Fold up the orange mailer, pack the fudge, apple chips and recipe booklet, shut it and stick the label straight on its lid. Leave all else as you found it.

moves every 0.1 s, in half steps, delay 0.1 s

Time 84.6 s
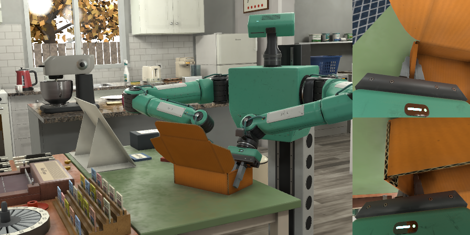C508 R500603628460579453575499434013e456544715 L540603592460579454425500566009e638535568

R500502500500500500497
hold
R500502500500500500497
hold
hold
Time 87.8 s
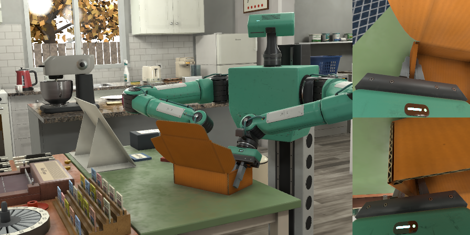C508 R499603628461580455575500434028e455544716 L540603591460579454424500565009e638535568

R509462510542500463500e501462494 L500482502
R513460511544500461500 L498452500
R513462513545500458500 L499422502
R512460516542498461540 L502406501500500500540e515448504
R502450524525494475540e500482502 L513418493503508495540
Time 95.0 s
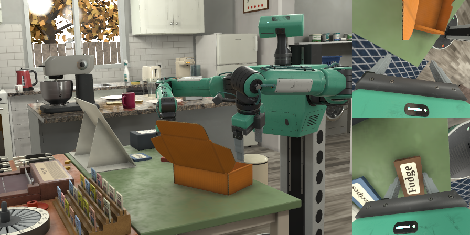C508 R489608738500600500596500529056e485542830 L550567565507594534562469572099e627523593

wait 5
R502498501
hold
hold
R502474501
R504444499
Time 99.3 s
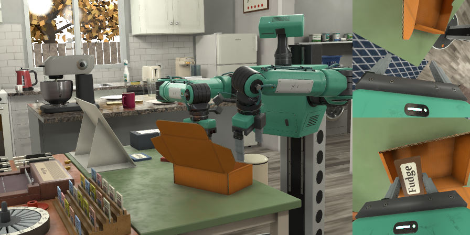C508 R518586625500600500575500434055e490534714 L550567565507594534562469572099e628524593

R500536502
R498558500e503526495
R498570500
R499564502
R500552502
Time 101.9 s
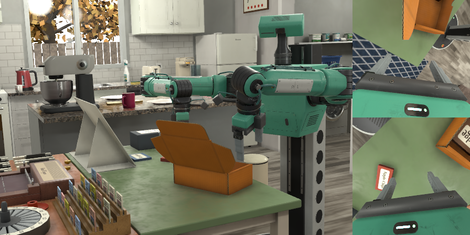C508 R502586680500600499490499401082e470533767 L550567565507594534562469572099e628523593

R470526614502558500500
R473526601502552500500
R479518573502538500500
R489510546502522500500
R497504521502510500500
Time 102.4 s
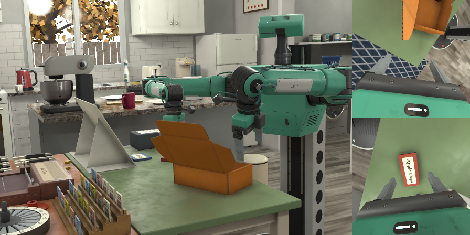C508 R496592702500600499452499412082e470537790 L550567565507594534562469572099e628523593

hold
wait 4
R502498500
hold
hold
hold
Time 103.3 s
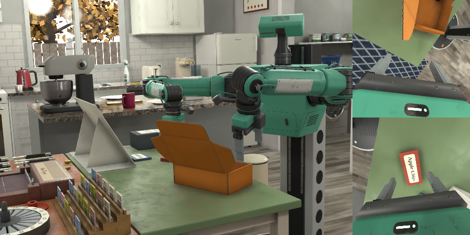C508 R496592703501600500450500414082e471537793 L550567565507594534562469572099e628523593

R501524498500498502497
R501550496e496514491
R501556496498498500497
R500550500
R500544502500500502497
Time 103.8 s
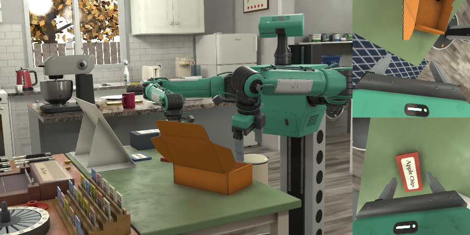C508 R496602702500600500451500413075e471540792 L550567565507594534562469572099e628524593

R502534501
R502518500
hold
hold
R502498501500500500497
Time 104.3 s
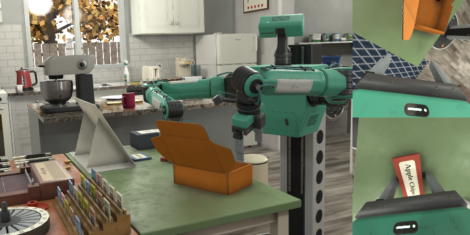C508 R496609702499600500451500413072e471543791 L550567565507594534562469572099e628523593

hold
R500498502500500500497
hold
R500498500500500500497
R502498500
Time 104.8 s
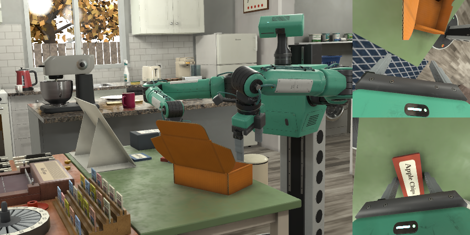C508 R495609702500600500451500413063e471543791 L550567565507594534562469572099e628523593

R502498501500500500497
R502498501
R502498501498500500497
hold
R500498500500500500497
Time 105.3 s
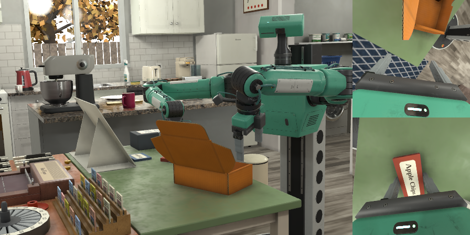C508 R496608702500600500451499413057e471543791 L550567565507594534562469572099e628523593

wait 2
R502498501500500500497
hold
R502498501500500500496
R500498502500500500509
R500494502500500500509
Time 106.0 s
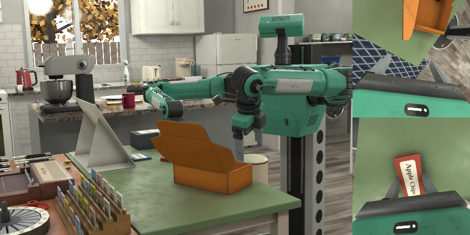C508 R496608702500600500451500413054e471543791 L550567565507594534562469572099e628523593

R502476501
R502450500
R505420495e499466494 Le490502502
R509400486500496500500e497458480
R522410456500482500500e494466442
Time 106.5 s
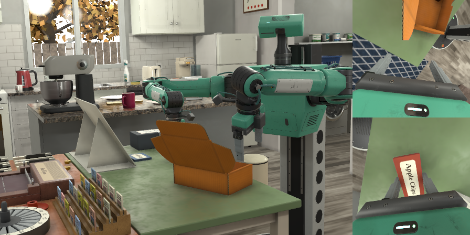C508 R496596702500600500451500413054e471539791 L550567565507594534562469572099e628523593

R535438422500464500500e493472405
R543468399500454500500
R548490392500452500500
R548498392498452500500
R548500392498452500500
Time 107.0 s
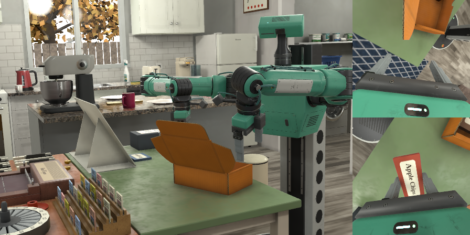C508 R506585678500600501486501401054e470532766 L550567565507594534562469572099e628524593

R547500390498452500500e527500382
R547502390498452500500e536496384
R548502392498452500500
R548502392498454500500
R546502392498454500500
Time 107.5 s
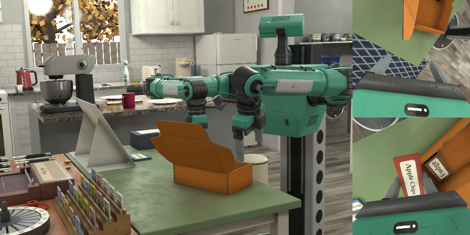C508 R518585647500600501531501405054e478532734 L550567565507594534562469572099e628523593

R544502393498452500500
R544502395498452500500e571504403
R541502399498456500500e576502407
R534500420496464501500e565504429
R524500445496474501500e548504453
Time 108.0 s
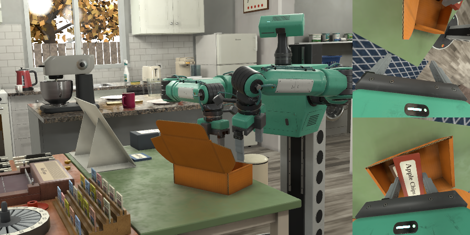C508 R530585618500600501568501426054e496533707 L550567565507594534562469572099e628523593

R510500467498484500500
R504498483500492498500
R503498495
R500498502498500500500
R500498502
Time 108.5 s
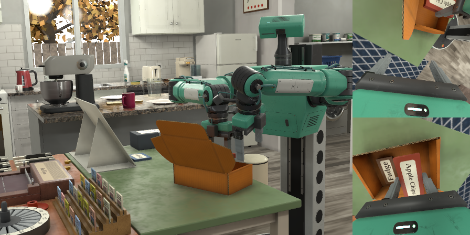C508 R533586611500600500575500434054e504534700 L550567565507594534562469572099e628524593

hold
R500502502
R499516504
R497534505
R497556503
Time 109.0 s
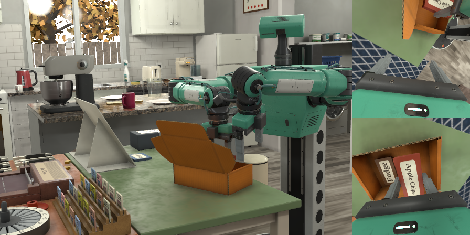C508 R533588611500600500575500434054e504535700 L550567565507594534562469572099e628524593

R499570502
R499566504
R499552504500498500500e504526499
R499538504
R500526502500500500514
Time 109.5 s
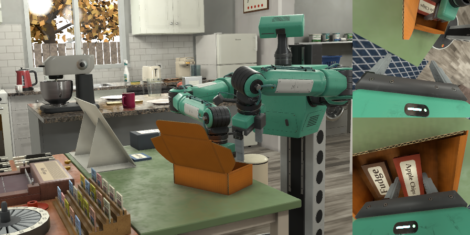C508 R532605611500600500576500435054e504543700 L550567565507594534562469572099e628523593

R500514502
hold
hold
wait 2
R499474504
R499444504
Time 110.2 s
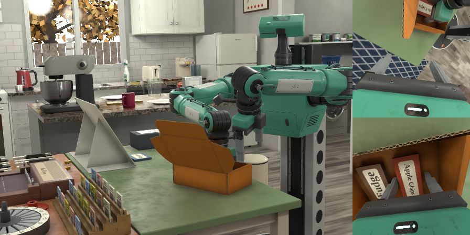C508 R532608611500600500576501435068e504545699 L550567565507594534562469572099e628523593

R500408502
R496392509500498500537e498444500
R473414543500488500500e466454531
R446452581498476500500e432474568
R428480602500470498500
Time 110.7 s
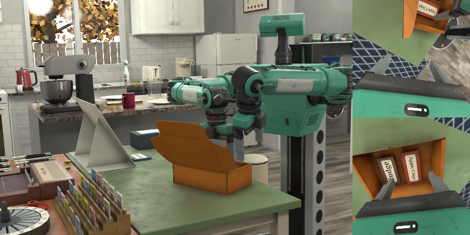C508 R530586615499600500578501438098e500534703 L550567565507594534562469572099e628523593

R425490607500470500500
R429496608500468500500
R429498608500468500500e440506601
R427500608500468500500e447502605
R425502607500468500500e456506605
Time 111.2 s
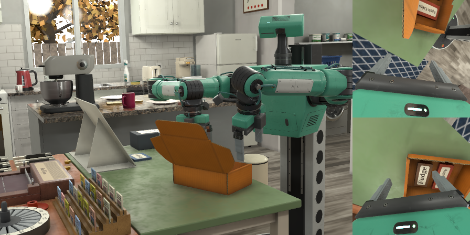C508 R511584643500600499593500462105e480534730 L550567565507594534562469572099e628523593

R425508607502468500500e464508605
R425510607502468501500e471508608
R427512606500470502500e477514610
R426514604500470500500e485514609
R426516604500468500500e493510607
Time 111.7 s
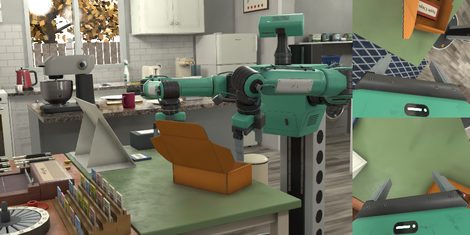C508 R491586671499600499600500492105e470535762 L550567565507594534562469572099e628523593

R428514604500468502500e499512607
R428512604502470501500e506506599
R428514604502470501500
R426514604500468500500
R430512601500468500500
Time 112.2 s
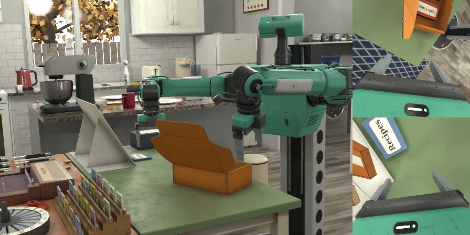C508 R469591702500600500597500524105e472538798 L550567565507594534562469572099e628523593

R439510587500474502500
R453508569500480502500
R470504544502486501500
R485502524
R496500509500498500500
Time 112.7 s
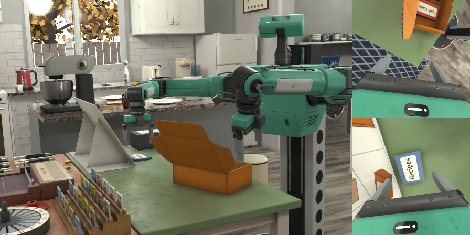C508 R456593720500600500591500542105e476540811 L550567565507594534562469572099e628523593

R500498502
hold
hold
R505522495500498500497
R508546490500496502496e495508487
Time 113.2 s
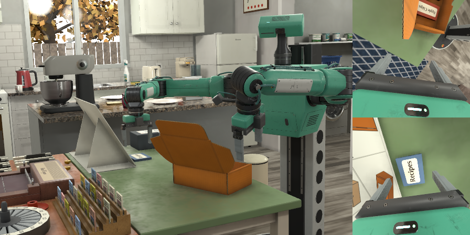C508 R455594721500600500590500543105e476540812 L550567565507594534562469572099e628523593

R506552492e494506485
R503544495
R502536500500500500497
R502530501
R502516501500500500497
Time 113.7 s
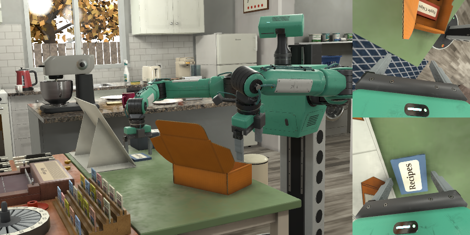C508 R456607720499600500589501545098e476542810 L550567565507594534562469572099e628523593

R502512501
R500502498500500498497
R502496500
R502496501500500500497
hold
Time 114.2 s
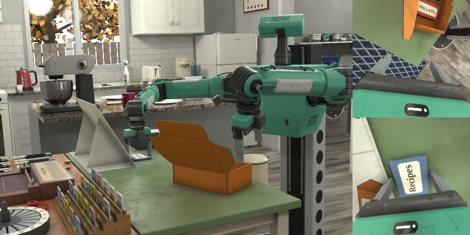C508 R456608720500600500589500545089e475543810 L550567565507594534562469572099e627524593

R502498500500500500497
hold
R502498501500500500497
R502496501
R502496501500500502497
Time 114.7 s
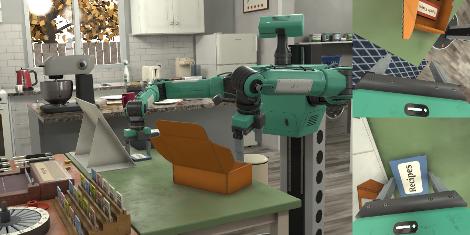C508 R456608720500600500589500545083e475543810 L550567565507594534562469572099e628523593

hold
R502498500500500500497
hold
hold
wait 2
R502474501
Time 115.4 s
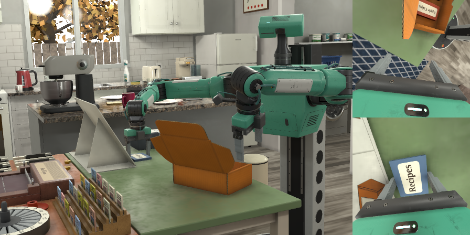C508 R456608719500600500589500545079e475543810 L550567565507594534562469572099e628523593

R504444499
R507410494
R514394482
R537412450500496500500e485474454
R561446419500490500500e478478427
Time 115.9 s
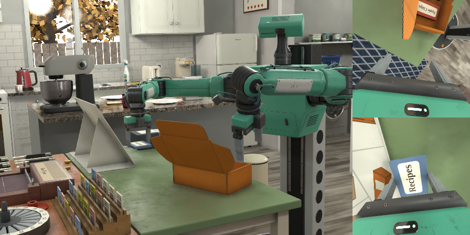C508 R458589717500600500589500545079e474537806 L550567565507594534562469572099e628523593

R573476402500488500500e477486405
R578494397500488500500
R577498395500490500500
R578498397500490498500
R578500397498488499500
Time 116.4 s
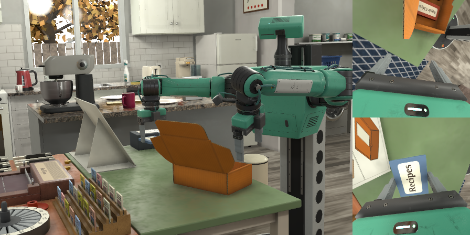C508 R475584692499600501585500553079e470535784 L550567565507594534562469572099e627524593

R578502397498488500500e505496384
R578502397500490500500e513492382
R576500399500490500500
R576500399498488500500
R576498397498488499500
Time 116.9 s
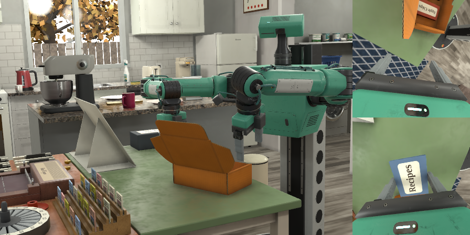C508 R496585664499600501579500562079e472535753 L550568565507594534562469572099e628524593

R576500399500490498500e543500389
R576500399498490500500e553496386
R576500399498488500500e560500391
R575500402498488500500e567502395
R572500404498490500500e573502402
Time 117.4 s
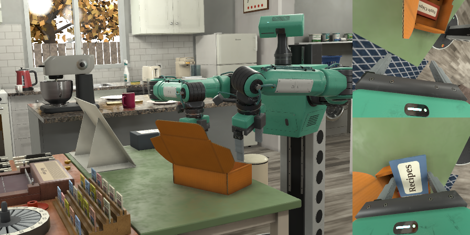C508 R516585635500600501571500570079e485534722 L550567565507594534562469572099e628523593

R565500412498492500500
R548500437498494500500
R528498462498496500500
R513498478498496500500
R509498487
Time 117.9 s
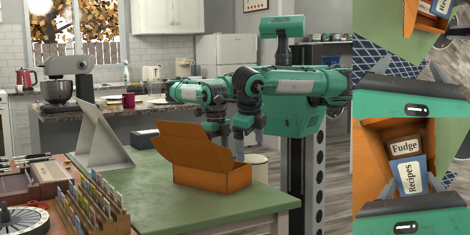C508 R531586615499600501566500575079e501535702 L550567565507594534562469572099e628524593

R505498495
hold
hold
hold
hold
hold
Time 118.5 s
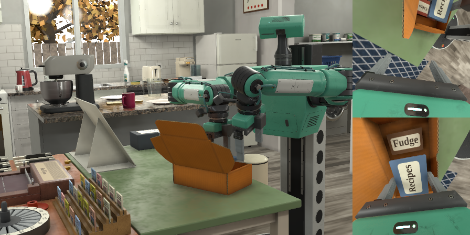C508 R533586612499600500565500576079e503535700 L550567565507594534562469572099e628524593

R499498504
R497498505
hold
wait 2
R501522504500500498500
R499548506
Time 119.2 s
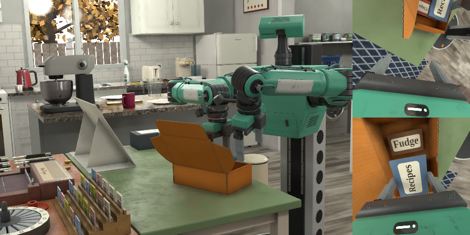C508 R532586613499600500566500576079e503535701 L550567565507594534562469572099e628524593

R499564506e499532502
R499564506
R501552506
R501538504500500500512
R499518502
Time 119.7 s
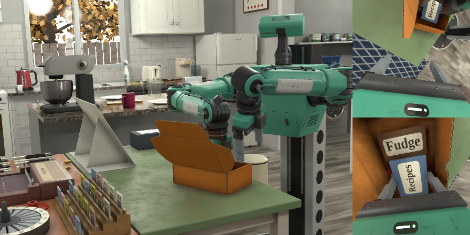C508 R532601613500600500565500576079e502543701 L550567565507594534562469572099e628523593

hold
hold
hold
hold
R500472502
R499444502
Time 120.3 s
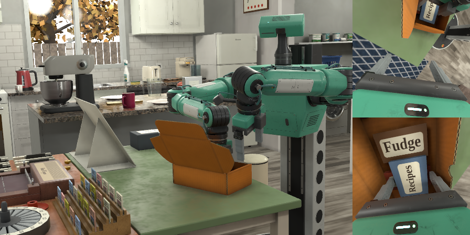C508 R532602613500600500565500576091e502543701 L550567565507594534562469572099e628523593

R494414508
R483404514500500498508e490452509
R455422534497500497500e465462535
R425450555495500495500e441480564
R409468565494502491500e433496580
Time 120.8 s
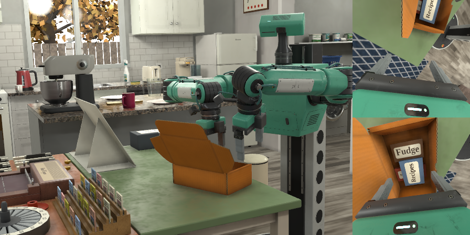C508 R525583618501600499565500576099e498534706 L550567565507594534562469572099e628523593

R407470566494500491500
R409472567494500493500
R411472565495500495500
R409474565494500493500e459498578 L499498504
R410474563494500491500 L494498508
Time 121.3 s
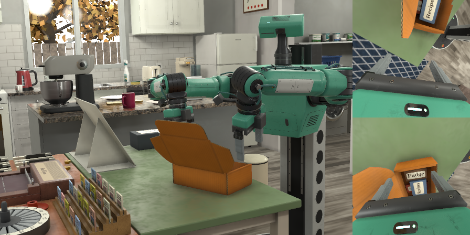C508 R498575637510599492566500576099e479533733 L550567565507594534562469572099e628523593

R408476547497502488500 L488498511
R415484523500502482500 L488498511
R435494487505502470500 L489498507
R457502459509504463500 L493498506
R473504449509504463500 L495498505500502500500
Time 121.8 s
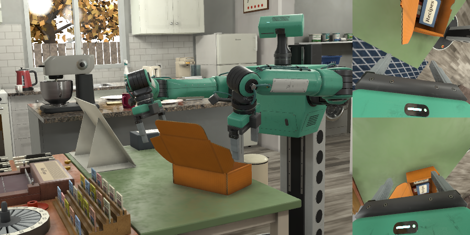C508 R477571639532595493565483574099e479536733 L547567567507594534562469572099e625524594

R483504455509502469500 L495498505
R490502467507502480500 L496496507
R498500484502502491500
R501498498500500498500
hold
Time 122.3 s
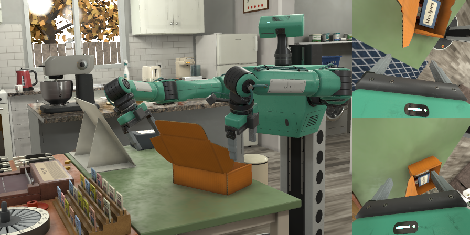C508 R474572631548588497562469572099e488536717 L546567567507594534563469572099e624523594

hold
hold
hold
R505498503
R507498502
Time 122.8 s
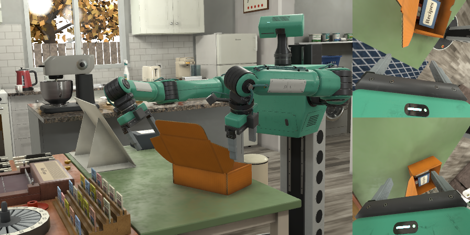C508 R474572631547588497562469572099e489536716 L546567567507594534563469572099e624523594

L501496504
hold
L501498504
hold
R513502495 L487502515
R527504483 L468504530
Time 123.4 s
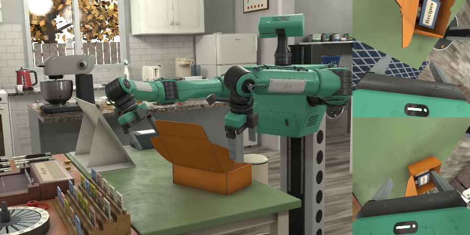C508 R475572631547588497562469572099e488536717 L545567568507594534563469572099e624523594

R536506477500502500500 L460508539
R534506477 L462508538e464504515
R523504486 L474504529e472500513
R512500497 L491500513
hold
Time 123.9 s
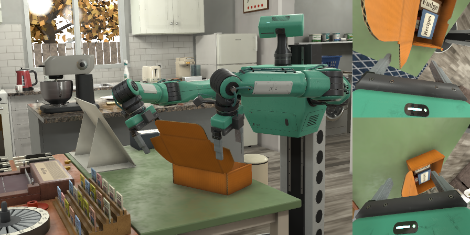C508 R482574625547588497563469571099e491537713 L536569576507594534563469572099e618524597

R503498503500500500497 L501498504500500502497
hold
L502498501500500500497
R501498504498500500497
L501498504500500500497
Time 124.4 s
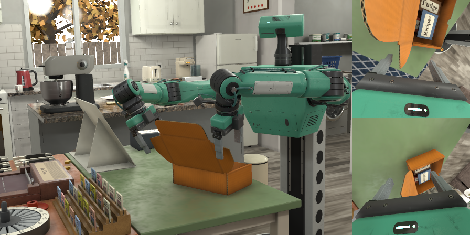C508 R482574625547588497563469571093e491538713 L536569576507594534563469571093e618524597

R501498504500500500497
L503498503500500500497
R503498503500500500497 L502498501
L500498502500500500497
R501498504500500500497
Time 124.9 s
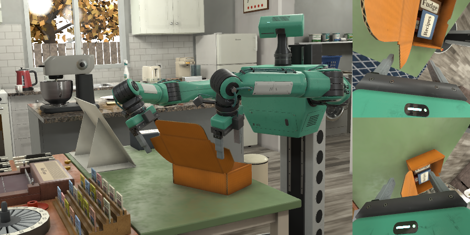C508 R482574625547588497563469571087e491538713 L536569576507594535563469571084e618524597

L501498504500500500497
R503498503500500500497
L503498503500500500497
R503498503500500500497
L502496501500500500497
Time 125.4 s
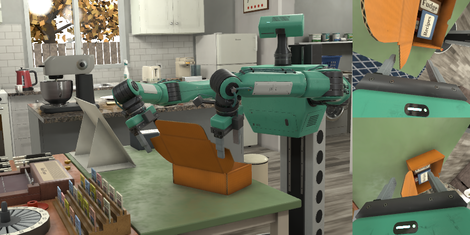C508 R482574625547588497563469571078e491538713 L536569576507594535563469571078e618524597

R503498503500500500497
L501498504498500500497
R501498504500500500497
L500498502500500500497
R503498503499500502497
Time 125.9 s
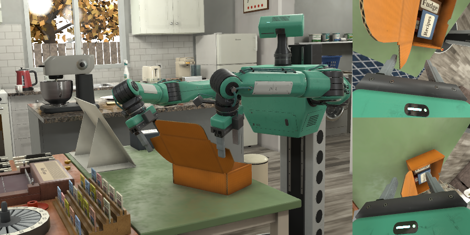C508 R482574625547588497563469571072e491538713 L536569576507594534563469572069e618524597

L501498504500500500497
R501498504500500500497
R501498504 L503498503500500500497
R503498503500500500497 L502498501
L502498501500500500497
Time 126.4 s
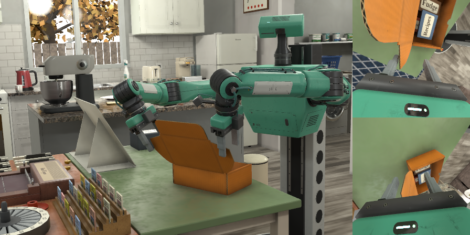C508 R482574625547588497563469571063e491538713 L536569576507594535563469571063e618524597

R501498504500500500497
L501498504500500500497
R503498503500500500497
L501498504500500500497
R503498503500500500497
